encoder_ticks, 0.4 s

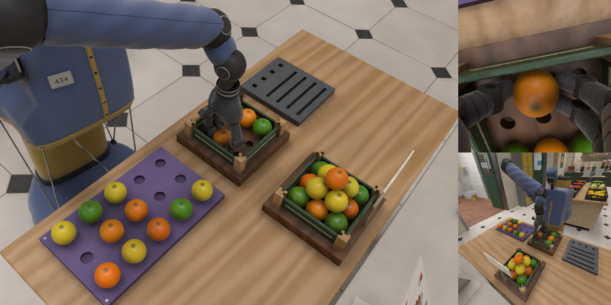R joints 133 1 -110 108 -57 35 27, 578 201 49, 0 1 -100, -99 13 0, 45, tips 0 -35 176, 15 32 178, -15 33 178. Torso joints 391. Base. Camera 1122 -370 945, -43 47 -77, 67 74 8
3565,2064,793,3280,1404,2446,2356,45,0,-35,176,15,32,178,-15,33,178,391,0,0,2048

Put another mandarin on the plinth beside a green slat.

3569,2065,795,3278,1401,2451,2354,48,0,-37,176,15,35,178,-15,36,178,391,0,0,2048
